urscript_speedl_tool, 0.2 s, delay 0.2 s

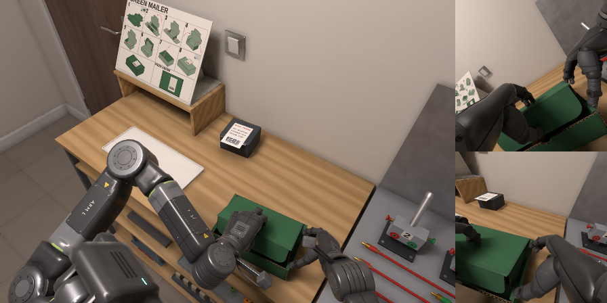R 199 788 385, -45 86 25, 51 2 86, 86, tips 18 -4 124, 25 98 125, 7 96 125, -10 41 64, -21 39 58. L 73 750 413, 22 91 36, -42 42 -80, 51, tips 14 -13 124, 24 -79 126, 7 -79 125, -10 -40 66, -21 -39 59. Base. Camera 1686, 0 73 69, 100 0 0

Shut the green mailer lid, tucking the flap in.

speedl(in_tool([0.000, 0.000, 0.000, 0.00, 0.00, 0.00]), a=5) # right
rq_move(33) # right
set_thumb([0.000, 0.000, 0.000]) # right
set_index([0.000, 0.000, 0.000]) # right
set_middle([0.000, 0.000, 0.000]) # right
set_ring([0.000, 0.000, 0.007]) # right
set_little([0.000, 0.000, 0.000]) # right
speedl(in_tool([-0.006, 0.021, 0.024, -0.08, -0.01, 0.00]), a=5) # left
rq_move(162) # left
set_thumb([0.000, 0.000, 0.000]) # left
set_index([0.000, 0.000, 0.000]) # left
set_middle([0.000, 0.000, 0.000]) # left
set_ring([0.000, 0.000, 0.000]) # left
set_little([0.000, 0.000, 0.000]) # left
set_base([0.000, 0.000, 0.00])
